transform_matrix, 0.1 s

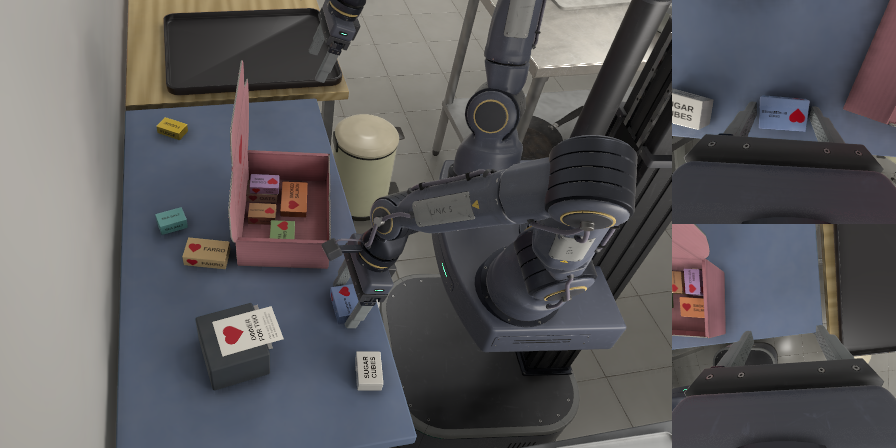R 427 -319 173, 34 3 -94, 9 -100 0, 91. L 395 187 18, 29 5 -96, 17 -99 0, 77. Base. Camera 523 818 926, -10 -66 -74, -99 7 7
right matrix: 0.935 0.090 0.342 0.427 0.084 -0.996 0.032 -0.319 0.344 -0.001 -0.939 0.173; gripper: 0.091
left matrix: 0.943 0.167 0.287 0.395 0.161 -0.986 0.046 0.187 0.291 0.002 -0.957 0.018; gripper: 0.077
base: 0.000 0.000 0.000

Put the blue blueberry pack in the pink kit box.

right matrix: 0.935 0.090 0.342 0.428 0.084 -0.996 0.032 -0.319 0.344 -0.001 -0.939 0.173
left matrix: 0.943 0.167 0.286 0.395 0.161 -0.986 0.047 0.187 0.290 0.002 -0.957 0.018; gripper: 0.074
